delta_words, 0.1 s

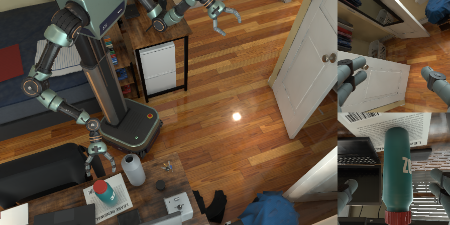R -390 1190 463, 13 59 -80, 98 4 19, 106, tips 0 -62 146, 12 60 147, -12 61 147. L 276 840 1080, 69 63 -37, -71 68 -18, 79, tips 0 49 145, 12 -48 147, -12 -48 147. Camera 1352, -4 83 56, 100 5 0

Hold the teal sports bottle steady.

R right 3 near 2 tipnear 1 tipright 2 open 1t500501500i500500500m500500500 L right 0 open 1i500500500m500500500
